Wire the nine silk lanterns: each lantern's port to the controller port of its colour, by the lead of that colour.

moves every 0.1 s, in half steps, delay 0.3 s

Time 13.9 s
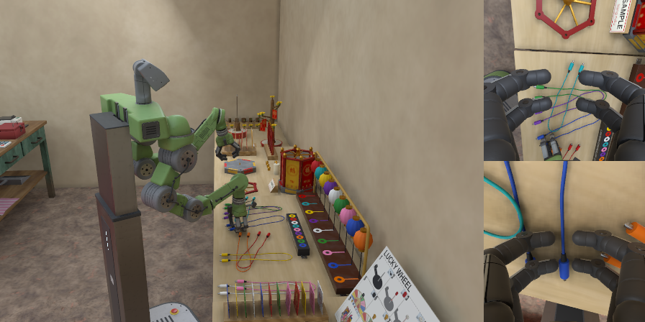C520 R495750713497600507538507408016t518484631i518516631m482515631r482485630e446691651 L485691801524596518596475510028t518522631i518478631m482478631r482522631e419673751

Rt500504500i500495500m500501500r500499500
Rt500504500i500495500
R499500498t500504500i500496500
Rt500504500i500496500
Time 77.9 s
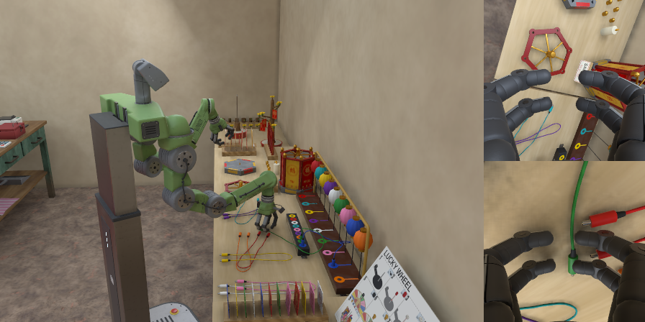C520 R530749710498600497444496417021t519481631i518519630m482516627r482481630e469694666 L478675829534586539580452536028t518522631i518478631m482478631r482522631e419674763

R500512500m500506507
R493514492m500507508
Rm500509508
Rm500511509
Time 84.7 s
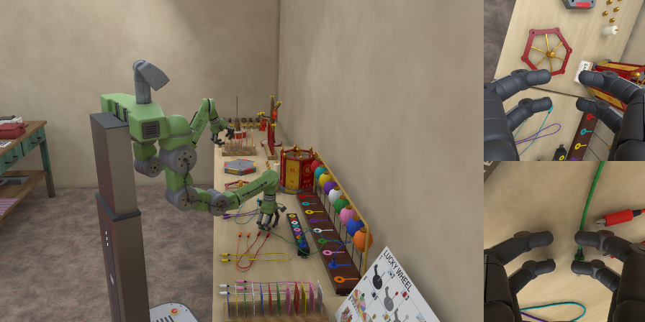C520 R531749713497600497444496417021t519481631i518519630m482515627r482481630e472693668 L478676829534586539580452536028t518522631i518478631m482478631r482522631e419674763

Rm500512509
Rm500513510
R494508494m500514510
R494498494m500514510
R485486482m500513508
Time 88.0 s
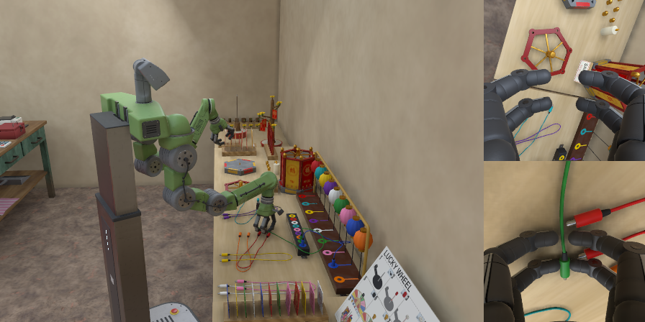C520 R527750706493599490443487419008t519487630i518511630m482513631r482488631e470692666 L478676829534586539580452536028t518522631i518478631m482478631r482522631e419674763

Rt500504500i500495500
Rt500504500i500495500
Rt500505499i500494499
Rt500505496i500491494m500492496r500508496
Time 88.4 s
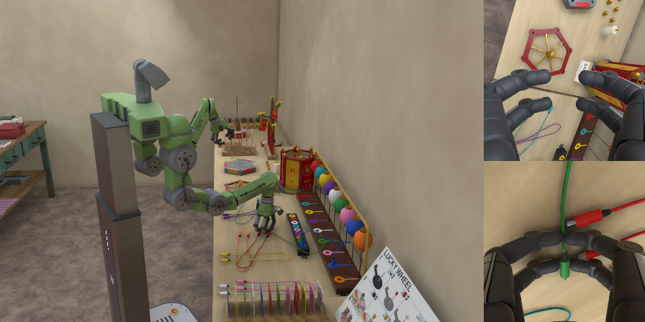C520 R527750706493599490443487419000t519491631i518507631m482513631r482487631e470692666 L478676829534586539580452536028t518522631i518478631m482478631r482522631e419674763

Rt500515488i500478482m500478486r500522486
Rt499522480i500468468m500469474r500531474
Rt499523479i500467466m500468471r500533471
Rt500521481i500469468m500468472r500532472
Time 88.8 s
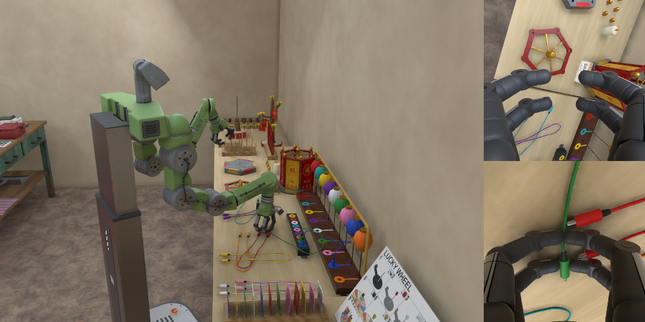C520 R527750706493599490443487419000t519492631i518506632m482511630r482488630e470692666 L478676829534586539580452536028t518522631i518478631m482478631r482522631e419674763

Rt501521483i500470470
Ri500470471
hold
Ri500469470
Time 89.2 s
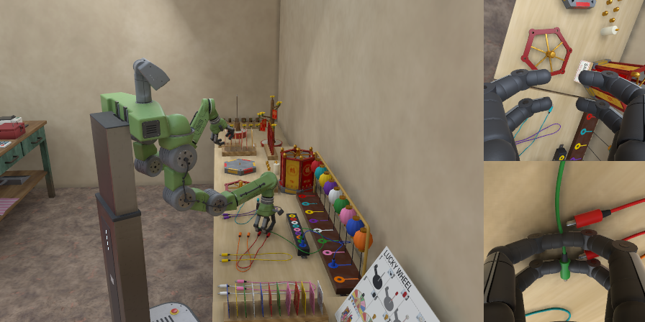C520 R527750706493599490443487419000t517495628i518503629m482511629r482489629e470692666 L478676829534586539580452536028t518522631i518478631m482478631r482522631e419674763

Ri500469469
hold
hold
hold
hold
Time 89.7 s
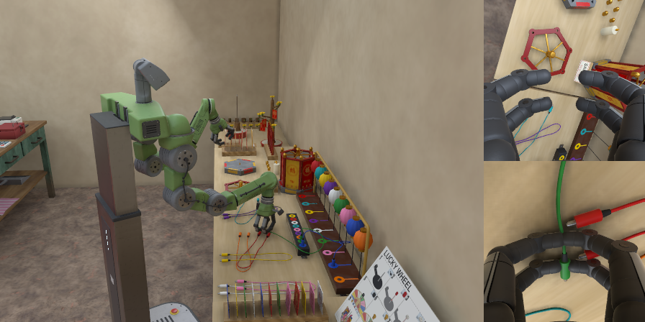C520 R527750706493599490443487419000t518495629i518503630m482511629r482489629e470692666 L478676829534586539580452536028t518522631i518478631m482478631r482522631e419674763

R499498498
R499492498
R499486498
R497474499
R497462499
R499448498
R499446498
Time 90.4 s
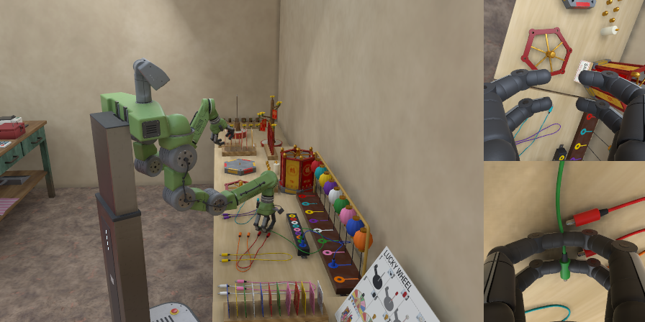C520 R527748706493599490443487419000t518495629i518503630m482511629r482489629e470692666 L478676829534586539580452536028t518522631i518478631m482478631r482522631e419674763

R497464499
hold
hold
hold
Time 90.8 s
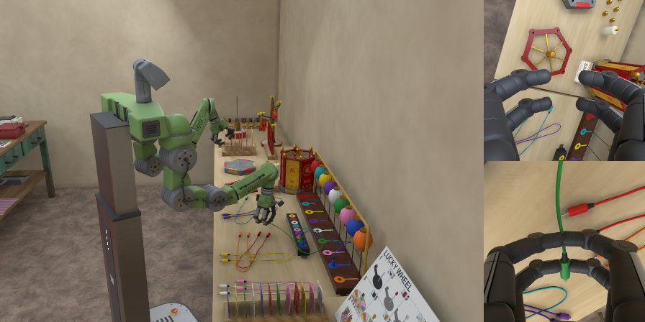C520 R527738706493599490443488419000t518495629i518503630m482511629r482489629e470687666 L478676829534586539580452536028t518522631i518478631m482478631r482522631e419674763

hold
hold
hold
hold
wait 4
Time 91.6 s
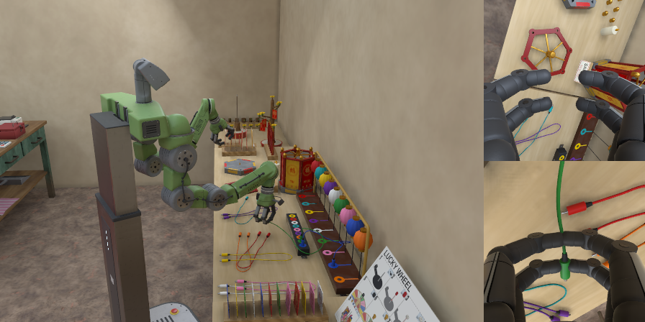C520 R527738706493599490443487419000t518495629i518503630m482511629r482489629e470686667 L478676829534586539580452536028t518522631i518478631m482478631r482522631e419674763

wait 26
R499496498
R499476496
R499454492497502497500
R501436478487510487500
R507424459475516477500
R525424437466516461500
R544430419458512447500
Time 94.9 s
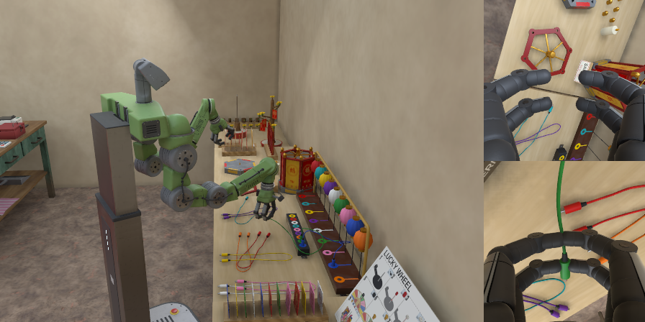C520 R527733705494599489442487419000t518495629i518503630m482511629r482489629e470684666 L478676829534586539580452536028t518522631i518478631m482478631r482522631e419674763

R565446412456510439500e473512490
R582462417457506436500e482530491 Le503500501
R595478425460500438500
R605488430460494438500
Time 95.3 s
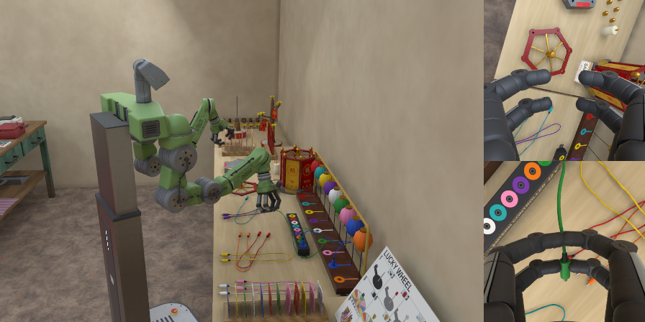C520 R535716690523590464429490430000t518495629i518503630m482511629r482489629e465678665 L478676829534586539580452536028t518522631i518478631m482478631r482522631e419674763

R613498442458486438500
R618508455457480443500
R619522472457476447500
R618536487457474454500
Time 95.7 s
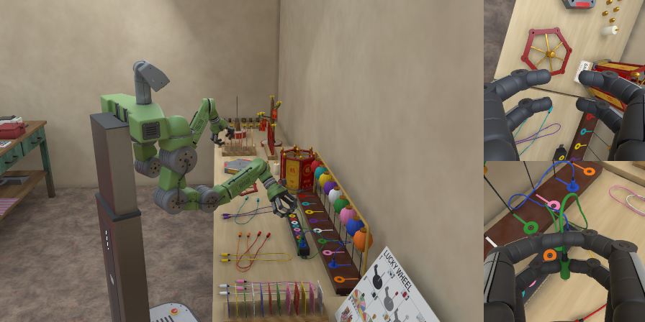C520 R557711675558558442428502431000t518495629i518503630m482511629r482489629e462687663 L478676829534586539580452536028t518522631i518478631m482478631r482522631e419674763

R598548502465474466500
R572552511478478478500
R542548507488486489500
R520538502
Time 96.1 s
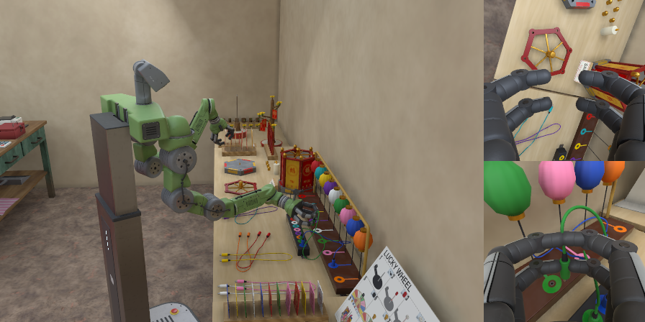C520 R580714670578520441439503421000t518495629i518503630m482511629r482489629e468696663 L478676829534586539580452536028t518522631i518478631m482478631r482522631e419674763

R506522498
hold
R499500498502498499500
hold
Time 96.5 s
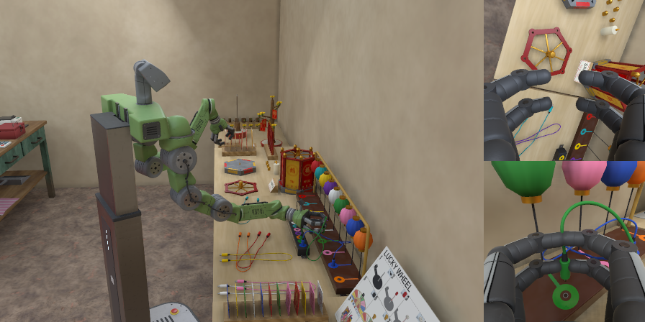C520 R591723672585505447447500415000t518495629i518503630m482511629r482489629e475698666 L478676829534586539580452536028t518522631i518478631m482478631r482522631e419674763

hold
hold
hold
hold
hold
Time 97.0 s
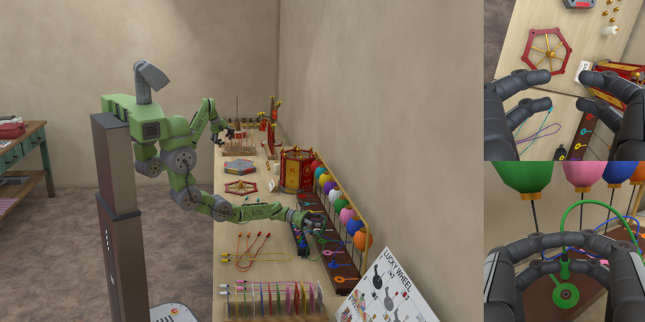C520 R592724672585505448448500415000t518494629i518503630m482511629r482489629e475698666 L478676829534586539580452536028t518522631i518478631m482478631r482522631e419674763

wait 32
Rt501522481i500468468
hold
hold
hold
hold
hold
hold
hold
R499516498
R499534498
R499534498
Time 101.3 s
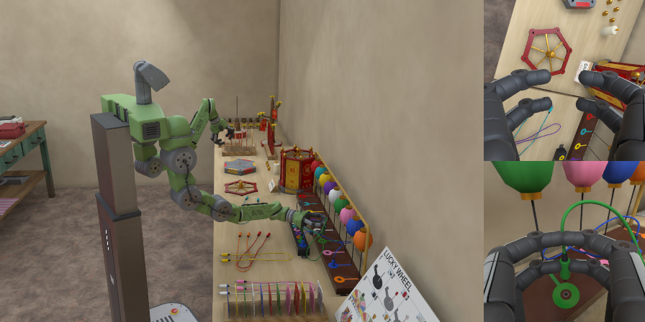C520 R592724672585505448448500415000t519494630i518504630m482511629r482489629e475698665 L478676829534586539580452536028t518522631i518478631m482478631r482522631e419674763

R497524499
R497516499
R497514499
R497512499
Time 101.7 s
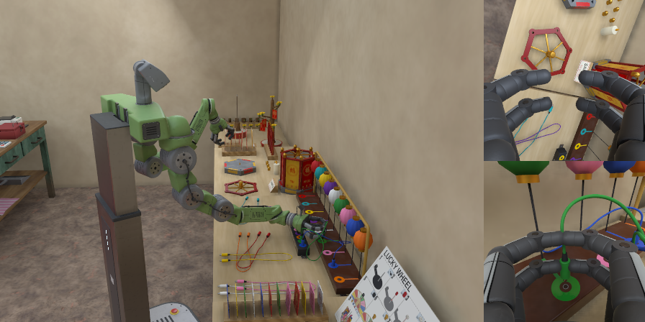C520 R592730672585505448448500415000t519494630i518504630m482511629r482489629e477699666 L478676829534586539580452536028t518522631i518478631m482478631r482522631e419674763

R499516498
R499522498
R497526499
R497524499
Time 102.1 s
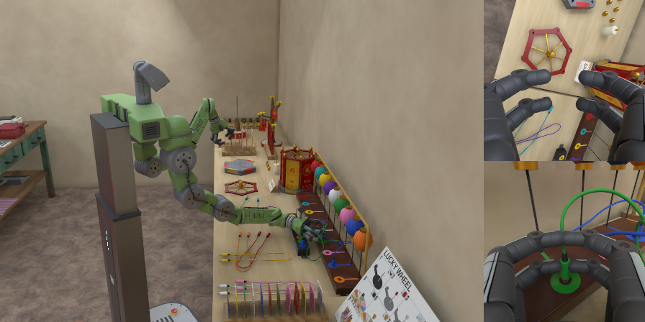C520 R591733672585505448448501415000t519494630i518504630m482511629r482489629e478699667 L478675829534586539580452536028t518522631i518478631m482478631r482522631e419674763

Rr500531473
hold
hold
R499514496
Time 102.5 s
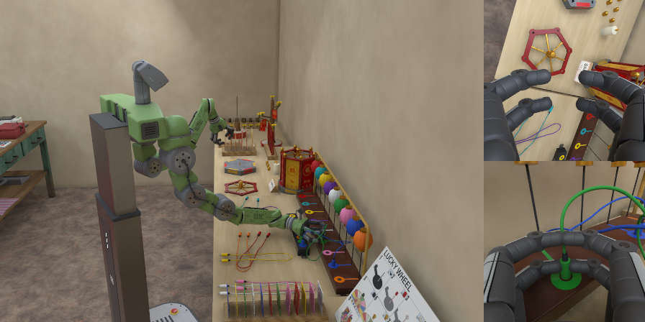C520 R591734672585505448448501415000t519494630i518504630m482512629r482490629e479699668 L478675829534586539580452536028t518522631i518478631m482478631r482522631e419674763

R499508496
R499502496
R499496496
hold
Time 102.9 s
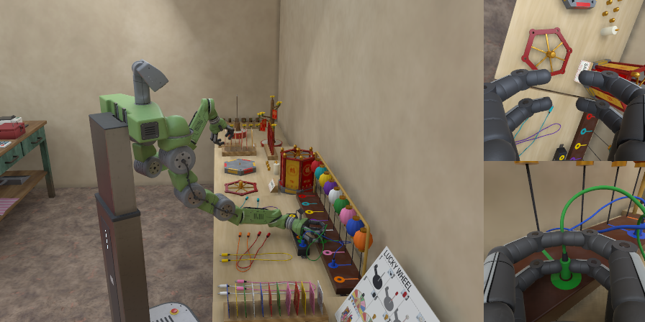C520 R591734672585505448448500415000t519494630i518504630m482511629r482490629e479699668 L478676829534586539580452536028t518522631i518478631m482478631r482522631e419674763

hold
R499498498
R499502498
hold
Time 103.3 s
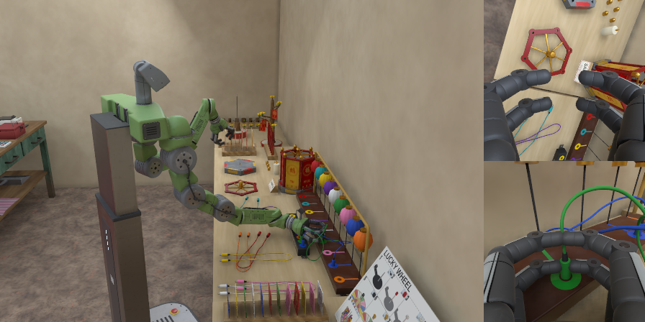C520 R591734672585506448448500415000t519494630i518504630m482511629r482490629e478699667 L478676829534586539580452536028t518522631i518478631m482478631r482522631e419674763

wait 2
Rt500519483i500471472m500470476r500529476
Rt500508492i500486487m500482489r500516489
Rt500493500i500506498m500500499r500499499
Rt500488500i500515500m500507501r500492501
Rt500488501i500515500m500508501r500491501
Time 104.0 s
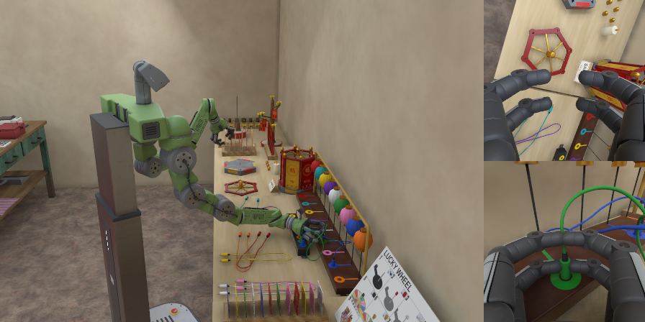C520 R591734672585505448448500415000t518494630i518504630m482511629r482490629e478699667 L478676829534586539580452536028t518522631i518478631m482478631r482522631e419674763

Rt500492501i500511502m500508502r500491502
Rt500498501i500504501m500503501r500497501
Rt500501500
R494498506m500499500r500501500
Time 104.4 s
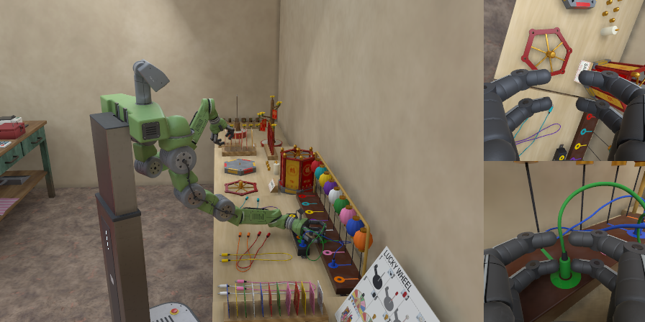C520 R591734672585505448448500415017t518483630i518515630m482516630r482484630e478699667 L478676829534586539580452536028t518522631i518478631m482478631r482522631e419674763

R489496518i500499500r500501500
R481494532
R476492546e500486525
R471484552
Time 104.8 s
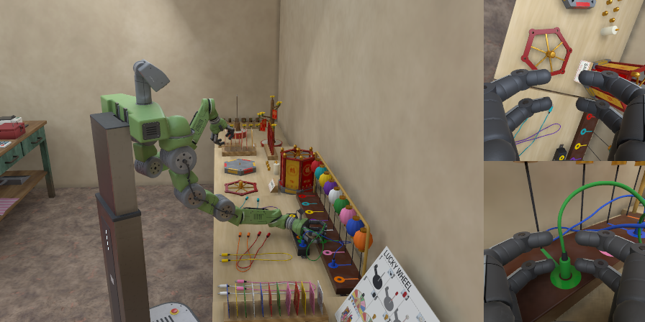C520 R591734672585506448448501415022t518481630i518519630m482519631r482481631e478699668 L478676829534586539580452536028t518522631i518478631m482478631r482522631e419674763

R473472551
R477464544
R483454536
R486462522
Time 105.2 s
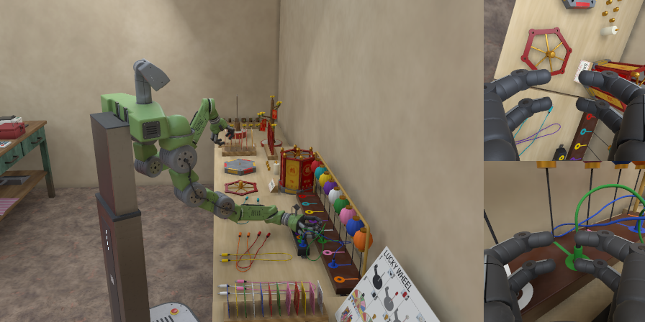C520 R587733681585505448448500415021t518481630i518518630m482519631r482481631e477697672 L478675829534586539580452536028t518522631i518478631m482478631r482522631e419674763

R492478509
hold
hold
hold
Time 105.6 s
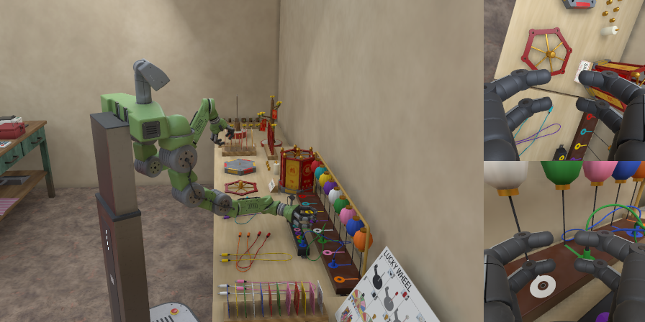C520 R583725690585505448448501415021t518481630i518518630m482519631r482481631e474696674 L478676829534586539580452536028t518522631i518478631m482478631r482522631e419674763

R491488492509506501500
R478478486522510503500
R457474481538516506500
R437476477551522508500
R410478478565528511500
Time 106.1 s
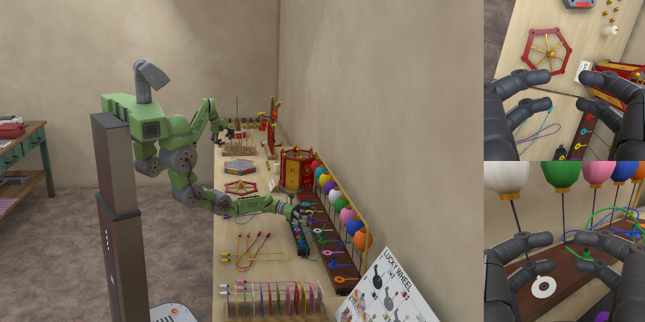C520 R582723689584507447446502416021t518481630i518518630m482519631r482481631e473696674 L478676829534586539580452536028t518522631i518478631m482478631r482522631e419674763

R388484481571532516500
R373490488572534520500
R367496495569536523500
R367502501565536529500
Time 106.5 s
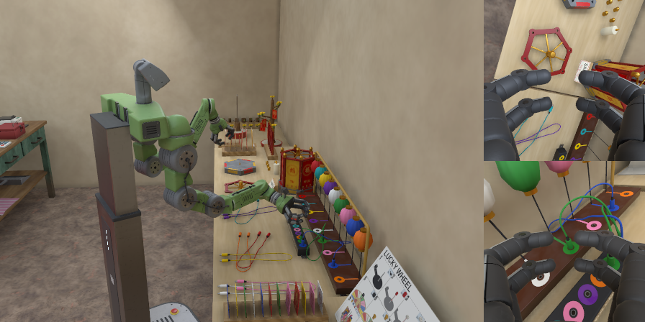C520 R569719685575533442434527430021t518481630i518518630m482519631r482481631e465696668 L478676829534586539580452536028t518522631i518478631m482478631r482522631e419674763

R367506507560534532500
R369512511557532536500
R370522515555532538500
R376534519554534541500e460486457 Le500502500
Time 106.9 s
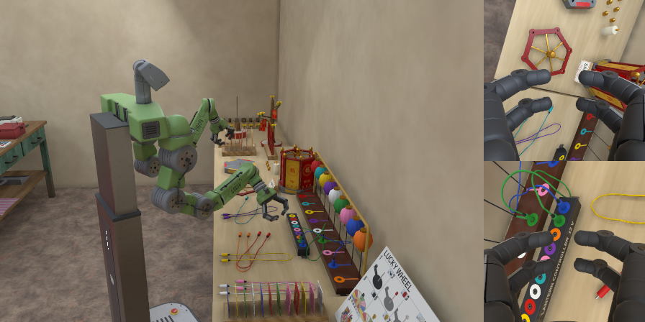C520 R540719684553571454415541466021t518481630i518518630m482519631r482481631e455693659 L478676829534586539580452536028t518522631i518478631m482478631r482522631e419674763

R383548521552532541500e457496455
R411560518541522534500e462510462
R443568511527512524500
R472560505515506514500
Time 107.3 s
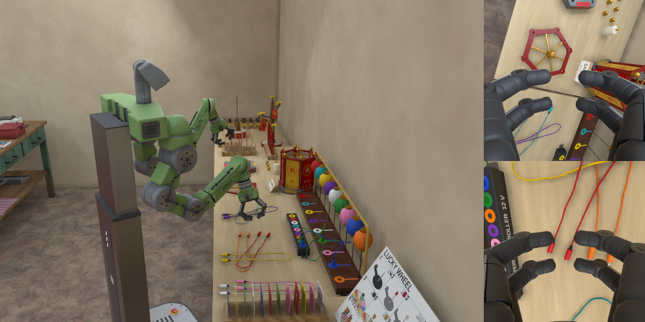C520 R512724688523595479403524501021t518481630i518518630m482519631r482481631e446691650 L478676829534586539580452536028t518522631i518478631m482478631r482522631e419674763

R490546501
R496526499
hold
hold
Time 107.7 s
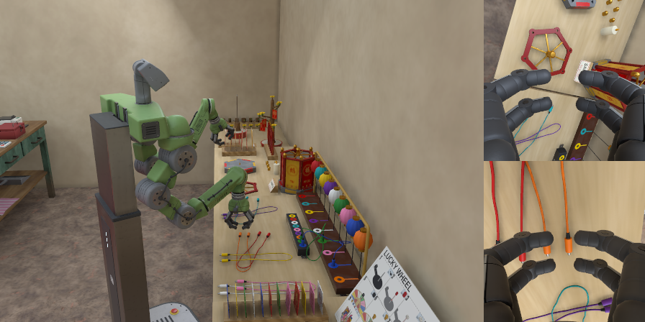C520 R498737691504600499401504514021t518481630i518518630m482519631r482481631e439695643 L478675829534586539580452536028t518522631i518478631m482478631r482522631e419674763

hold
R493514498500494500500
R487530500500490500500
R489534499
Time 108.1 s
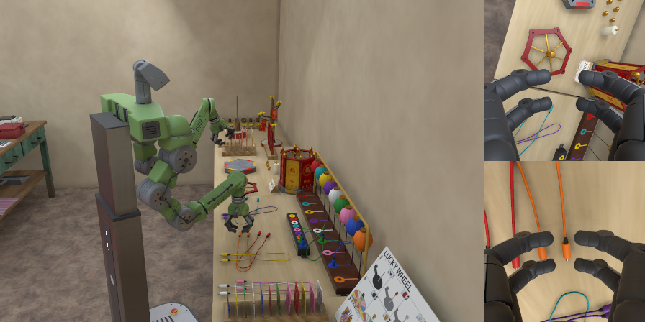C520 R498741691503600500401503515021t518481630i518518630m482519631r482481631e439697643 L478676829534586539580452536028t518522631i518478631m482478631r482522631e419675763

R496530499
R499524498500500500500
R497518499
R491512499
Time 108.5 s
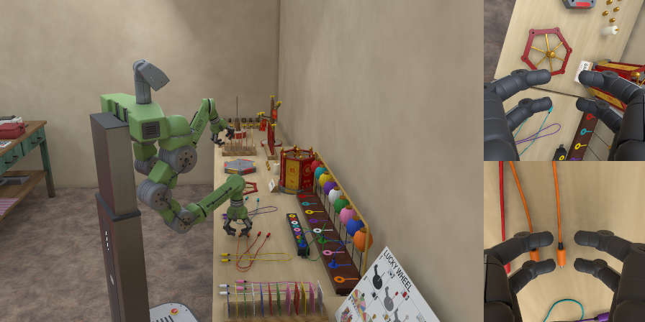C520 R496746691503600500401503510021t518481630i518518630m482519631r482481631e437699642 L478676829534586539580452536028t518522631i518478631m482478631r482522631e419675763

R483506500
R479504501
R481502500
R491502499
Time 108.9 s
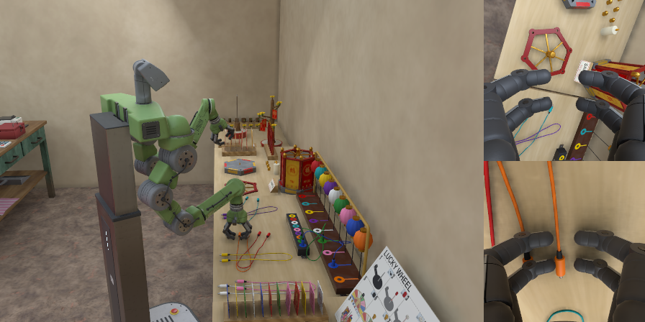C520 R495750691503600500401503510021t518481630i518518630m482519631r482481631e437701641 L478676829534586539580452536028t518522631i518478631m482478631r482522631e419675763

R502502499
hold
hold
hold
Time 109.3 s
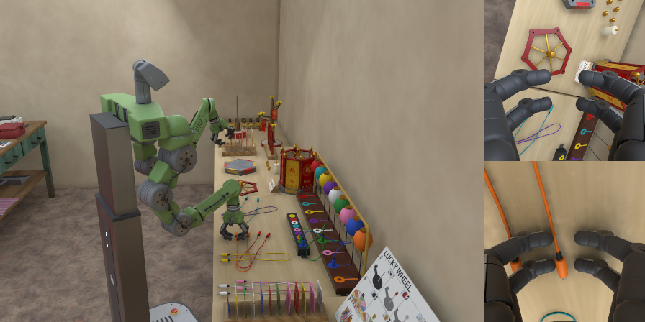C520 R492751692503600500401503510021t518481630i518518630m482519631r482481631e435701639 L478676829534586539580452536028t518522631i518478631m482478631r482522631e419675763

hold
hold
hold
hold
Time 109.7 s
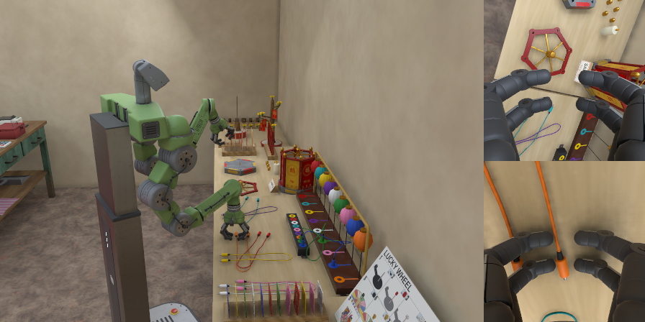C520 R493751692503600500401503510021t518481630i518518630m482519630r482481631e435701640 L478676829534586539580452536028t518522631i518478631m482478631r482522631e419675763

Rt500504500i500495500m500495500r500505500
hold
Rt500504500i500495500m500495500r500505500
Rt500503500i500495500m500495500r500505500
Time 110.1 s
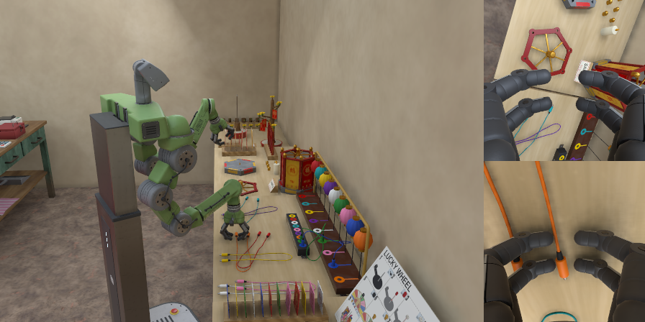C520 R493751692503600500401503510021t518481630i518518630m482519630r482481631e435701640 L478676829534586539580452536028t518522631i518478631m482478631r482522631e419675763

Rt500503500i500496500m500495500r500505500
Rt500503500i500496500m500501500r500500499
Rt500504500i500495500m500501500r500499499
Rt500504500
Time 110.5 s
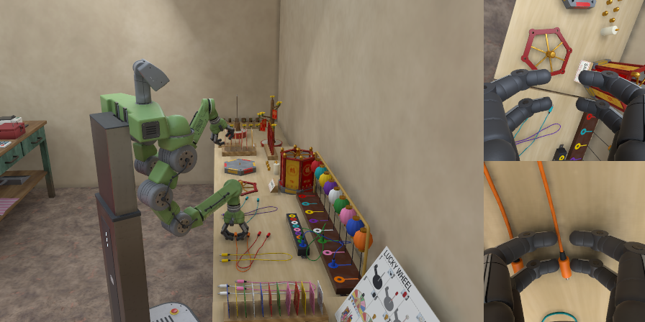C520 R493751692503600500401503510011t518486630i518513630m482513630r482486631e435701640 L478676829534586539580452536028t518522631i518478631m482478631r482522631e419675763

Rt500504500i500495500
Rt500504500i500495500
Rt500504500i500495500
Rt500500499i500497500
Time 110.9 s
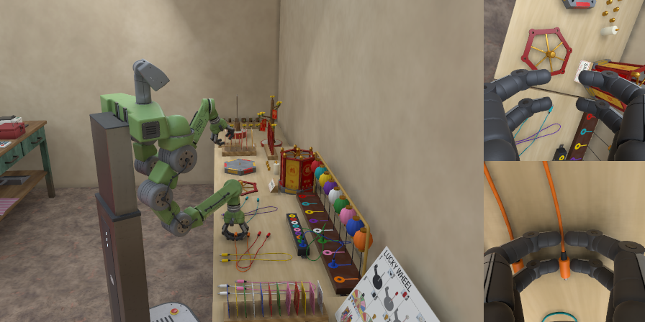C520 R493751692503600500401503510001t518490630i518507630m482513630r482486631e435701640 L478676829534586539580452536028t518522631i518478631m482478631r482522631e419675763

Rt500509493i500486490m500486492r500514492
Rt500518485i500474477m500474481r500526481
Rt500524479i500467467m500468472r500532472
Rm500469474r500531474
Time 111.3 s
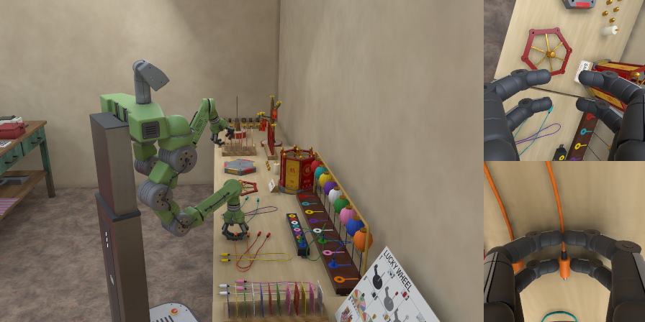C520 R493751692503600500401503510000t518492632i518506632m482514631r482486630e435701640 L478676829534586539580452536028t518522631i518478631m482478631r482522631e419675763

hold
hold
hold
Rt500523480r500531474
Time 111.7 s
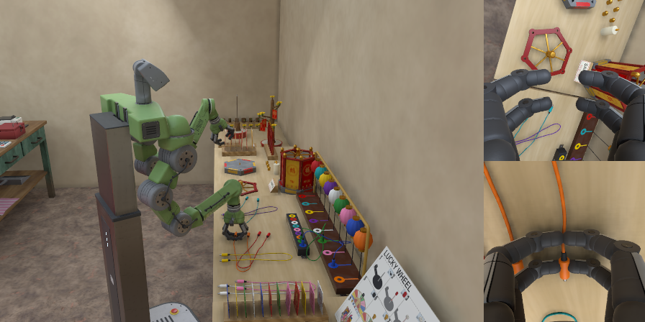C520 R493751692503600500401503510000t519493630i518505630m482510628r482489628e435701640 L478676829534586539580452536028t518522631i518478631m482478631r482522631e419675763

hold
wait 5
R499496498
R499492498
R499480498
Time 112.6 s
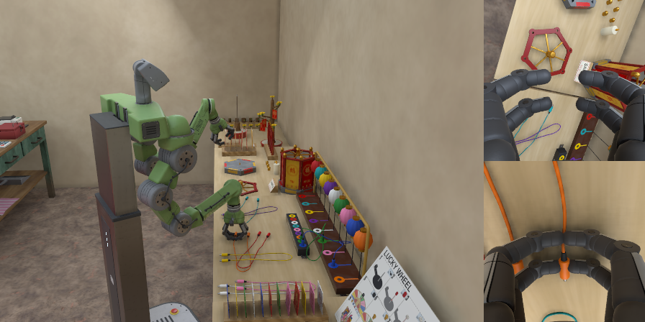C520 R493751692503600500401503510000t519493630i518505630m482510628r482489628e435701640 L478676829534586539580452536028t518522631i518478631m482478631r482522631e419675763

R499468498
R497456499
R500446500
R500454500
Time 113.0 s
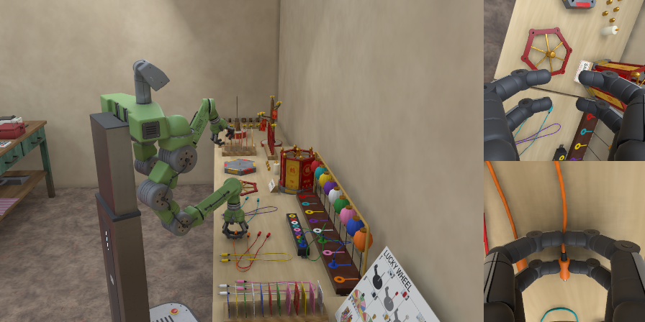C520 R493748692503600500401503510000t519493630i518505630m482510628r482489628e435701640 L478676829534586539580452536028t518522631i518478631m482478631r482522631e419675763

R499476498
hold
hold
hold
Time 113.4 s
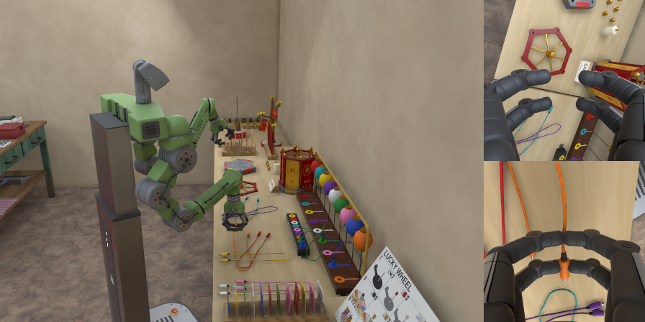C520 R493738692503600500401503510000t519493630i518505630m482510628r482489628e437697641 L478676829534586539580452536028t518522631i518478631m482478631r482522631e419675763

hold
hold
R498474501498496494500
R499444504494492489500
R498414511491484480500
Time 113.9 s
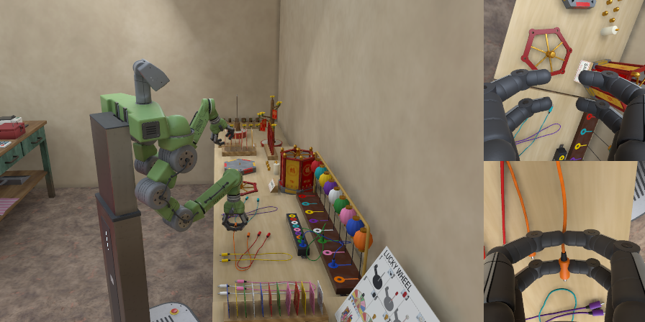C520 R493738692503600500401503510000t519493630i518506630m482510628r482489628e437696641 L478676829534586539580452536028t518522631i518478631m482478631r482522631e419675763

R498394520487474468500
R500376532487462456500e509464501
R504364541486452448500e512482511
R504360549489452443500e517498524 Le500498500
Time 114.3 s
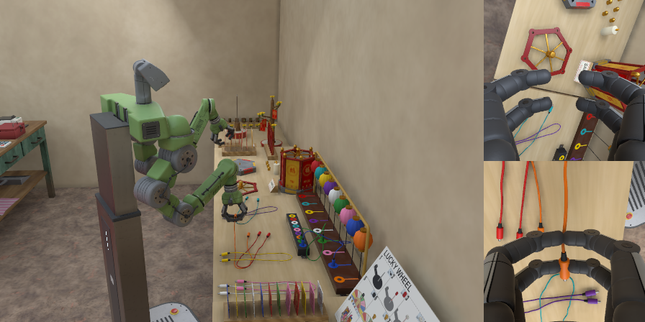C520 R493725693515599496401515501000t519493630i518506630m482510628r482489628e437691641 L478676829534586539580452536028t518522631i518478631m482478631r482522631e419675763

R506360553492460439500
R506360555496470438500
R508360554498478437500
R509358556501486441500
